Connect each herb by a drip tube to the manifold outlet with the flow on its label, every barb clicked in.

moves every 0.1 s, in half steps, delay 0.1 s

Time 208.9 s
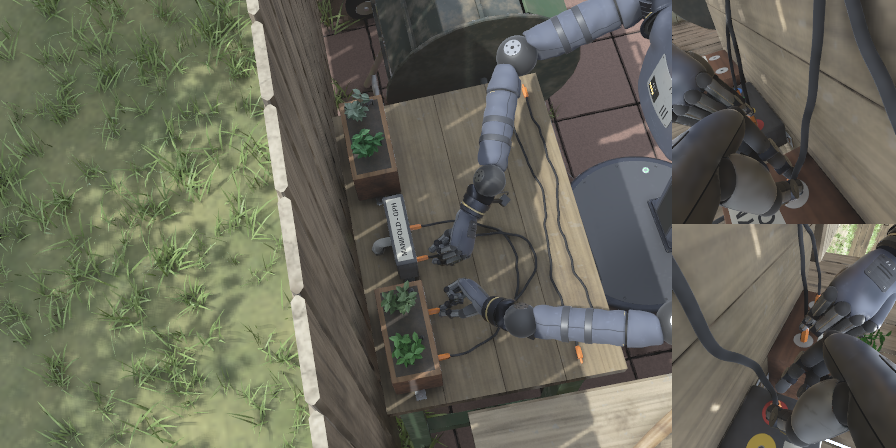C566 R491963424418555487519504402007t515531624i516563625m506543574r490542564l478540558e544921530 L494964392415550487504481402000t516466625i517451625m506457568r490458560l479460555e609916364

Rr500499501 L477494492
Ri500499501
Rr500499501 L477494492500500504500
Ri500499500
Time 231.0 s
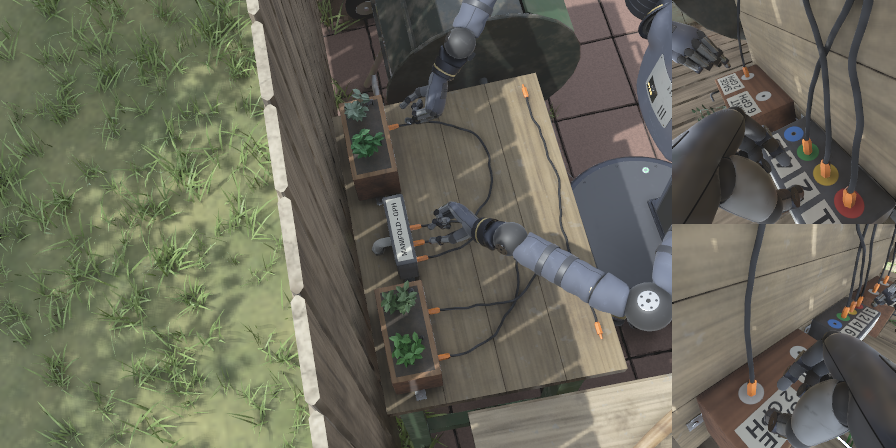C566 R479949517412548497526541413011t515528624i515565626m506544574r490540566l479539559e557881598 L492948433414549487504481402012t515472624i515435625m506456574r490460566l478461559e596905369

R521434518 L525434490e526464480
R519446516 L521448492
R513462511 L517464493
R505482506 L508482495
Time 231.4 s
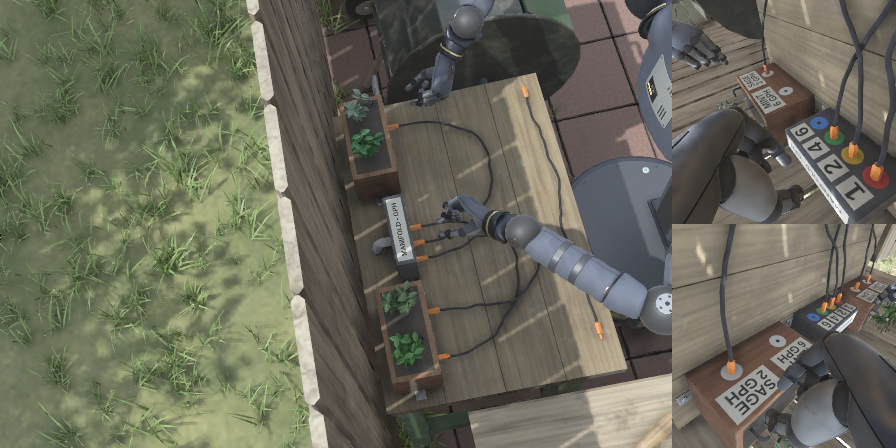C566 R484936520413548497526541413011t515528624i515565626m506544574r490540566l479539559e562878604 L497936431414549487504481402012t515472624i516435626m506456574r490460566l479461560e601899366

L500494496
hold
hold
hold
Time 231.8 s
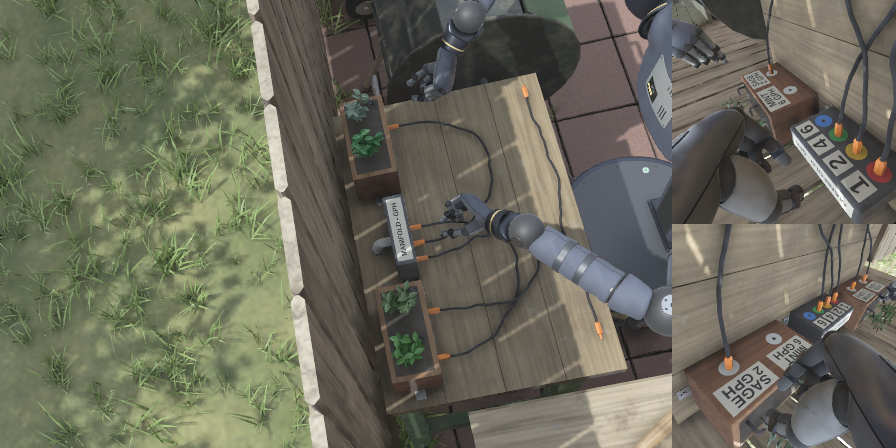C566 R484935521413548497526541413011t515528624i515565626m506544574r490540566l479539559e563878604 L498934431414549487504481402012t515472624i516435626m506456574r490460566l479461560e601899365

hold
R502498498
R504496498
R504496500
hold
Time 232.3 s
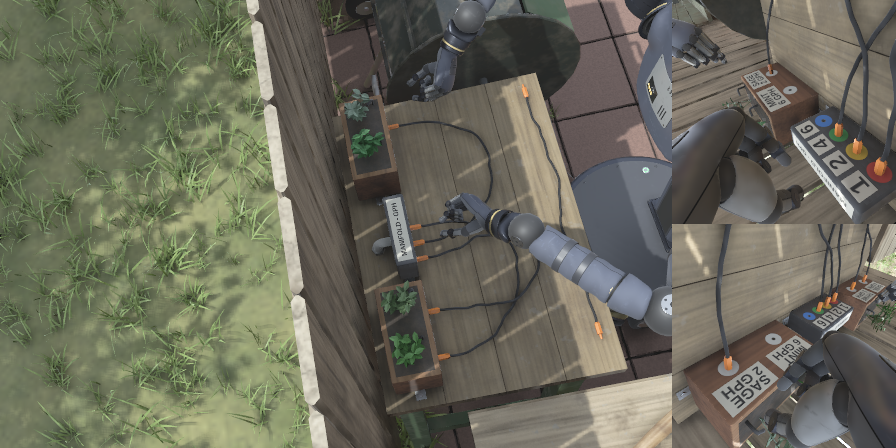C566 R484934521413548497526541413011t515528624i515565626m506544574r490540566l479539559e563878604 L498934431414549487504481402012t515472624i516435626m506456574r490460566l479461560e601899365

R502498500
hold
hold
B496500500
B483500500
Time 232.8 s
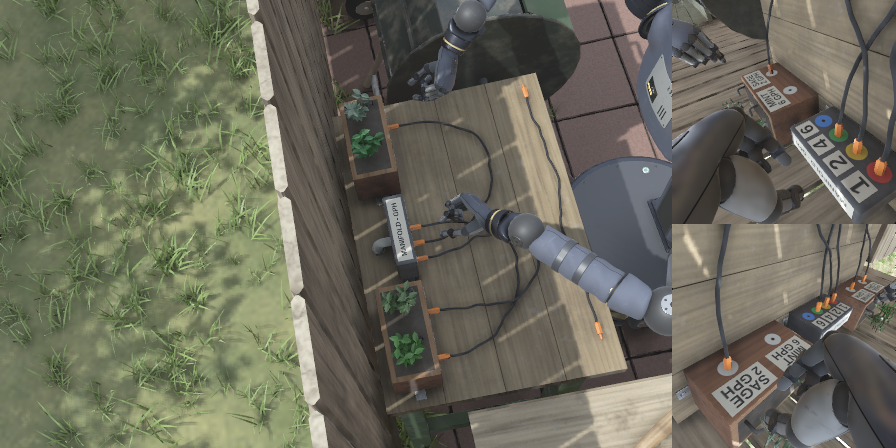C566 R485934521413548497526541413011t515528624i515565626m506544574r490540566l479539559e563878605 L498934431414549487504481402012t515472624i516435626m506456574r490460566l479461560e601899365

B469500500
B461500501
B465500502
B477500502
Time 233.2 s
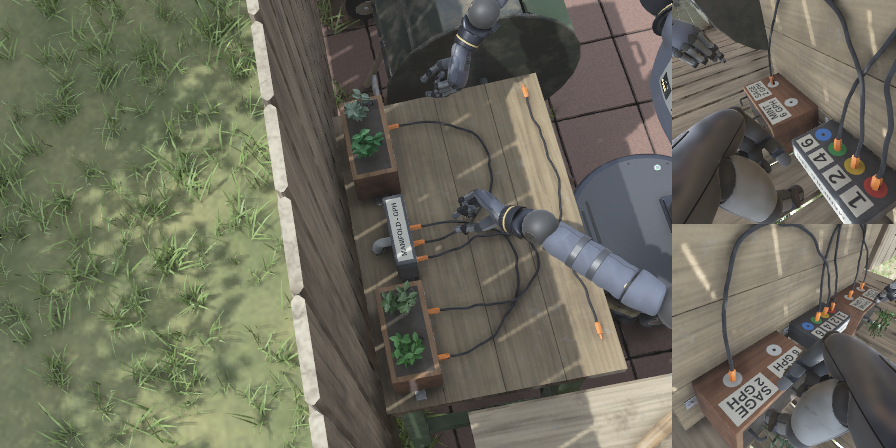C566 R498934524413548497525541412011t515528624i515565626m506544574r490540566l479539559e578878608 L511934434414549488503481402012t515472624i516435626m506456574r490460566l479461560e616899368

hold
hold
hold
hold
